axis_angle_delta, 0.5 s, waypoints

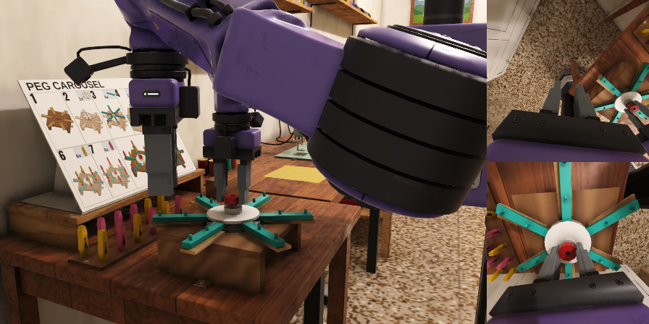R 379 117 126, 0 0 -100, -100 -6 0, 32. L 353 376 218, 0 0 -100, 41 -91 0, 28. Base. Camera 69 793 346, 38 -90 -21, -92 -39 -1

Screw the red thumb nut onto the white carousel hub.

right position: 0.0 -0.1 -0.2; rotation: 0.00 0.00 -1.00 67.9; gripper: 0.0
left position: 0.0 0.0 0.0
base: 0.0 0.0 0.0
